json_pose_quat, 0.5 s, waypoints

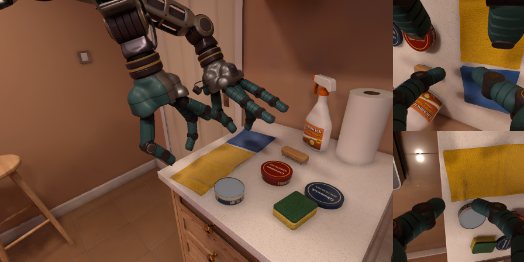R 649 74 137, 19 -11 -98, 98 1 19, 45, tips 0 -38 232, 37 164 207, 0 35 234, -37 164 206. L 905 55 130, 10 -40 -91, 2 92 -40, 45, tips 0 38 232, 37 -161 210, 0 -35 235, -37 -164 207. Camera 356 -381 451, 56 70 -43, 75 -66 -9
{"right": {"position": [0.649, 0.074, 0.137], "rotation": [0.104, 0.702, 0.704, 0.028], "gripper": 0.045, "thumb": [0.000, -0.038, 0.232], "index": [0.037, 0.164, 0.207], "middle": [0.000, 0.035, 0.234], "ring": [-0.037, 0.164, 0.206]}, "left": {"position": [0.905, 0.055, 0.130], "rotation": [0.049, -0.002, 0.977, -0.206], "gripper": 0.045, "thumb": [0.000, 0.038, 0.232], "index": [0.037, -0.161, 0.210], "middle": [0.000, -0.035, 0.235], "ring": [-0.037, -0.164, 0.207]}}

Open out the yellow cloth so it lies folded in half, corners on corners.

{"right": {"position": [0.631, 0.096, 0.166], "rotation": [0.088, 0.703, 0.706, 0.013], "ring": [-0.037, 0.165, 0.206]}, "left": {"position": [0.901, 0.076, 0.155], "rotation": [0.058, -0.001, 0.977, -0.207], "index": [0.037, -0.164, 0.206]}}
